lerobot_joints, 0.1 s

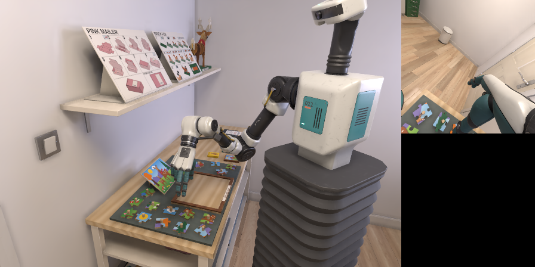R joints 6 26 128 48 -93 -20, 411 -226 239, 4 0 -100, 70 71 3, 96, tips 15 -12 123, 24 105 124, 6 106 125, -10 40 66, -21 39 60. Torso joints 431. Base. Camera 764 480 742, -47 -81 -36, -87 50 1
{"j1.pos": 6.0, "j2.pos": 26.3, "j3.pos": 128.3, "j4.pos": 48.5, "j5.pos": -92.9, "j6.pos": -19.6, "grip.pos": 100, "thumb_x.pos": 15.0, "thumb_y.pos": -12.3, "thumb_z.pos": 123.0, "index_x.pos": 23.7, "index_y.pos": 105.4, "index_z.pos": 124.3, "middle_x.pos": 6.1, "middle_y.pos": 106.3, "middle_z.pos": 125.3, "ring_x.pos": -9.9, "ring_y.pos": 40.2, "ring_z.pos": 66.5, "little_x.pos": -21.1, "little_y.pos": 39.2, "little_z.pos": 60.1, "t1.pos": 431.0, "forward.pos": 0.0, "left.pos": 0.0, "turn_left.pos": 0.0}

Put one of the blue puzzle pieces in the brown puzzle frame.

{"j1.pos": 1.9, "j2.pos": 22.9, "j3.pos": 128.5, "j4.pos": 44.8, "j5.pos": -92.0, "j6.pos": -22.3, "grip.pos": 100, "thumb_x.pos": 14.9, "thumb_y.pos": -12.0, "thumb_z.pos": 123.1, "index_x.pos": 23.1, "index_y.pos": 105.6, "index_z.pos": 124.3, "middle_x.pos": 5.9, "middle_y.pos": 106.3, "middle_z.pos": 125.3, "ring_x.pos": -10.0, "ring_y.pos": 40.5, "ring_z.pos": 66.4, "little_x.pos": -21.4, "little_y.pos": 39.3, "little_z.pos": 60.3, "t1.pos": 431.0, "forward.pos": 0.2, "left.pos": 0.0, "turn_left.pos": 0.0}
